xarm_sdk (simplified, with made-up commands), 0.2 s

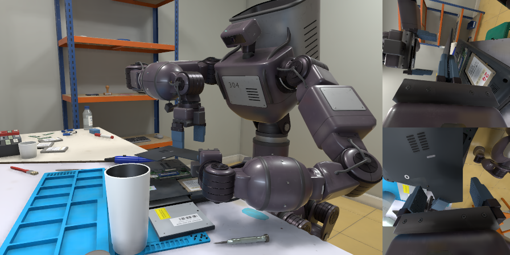R 566 104 147, 0 0 -100, -95 -30 0, 94. L 568 183 105, -47 -88 0, 1 0 -100, 2. Camera 1036 766 334, -58 -80 -18, -81 58 1
right.set_servo_cartesian([565.8, 104.5, 147.1, 179.8, 0.1, -72.7])
right.set_gripper_position(850)
left.set_servo_cartesian([568.2, 183.3, 105.2, -90.0, 0.4, 152.2])
left.set_gripper_position(19)

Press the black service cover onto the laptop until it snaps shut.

right.set_servo_cartesian([565.9, 103.9, 147.5, 179.8, 0.1, -72.8])
left.set_servo_cartesian([568.2, 183.0, 105.0, -89.9, 0.4, 152.3])
left.set_gripper_position(27)
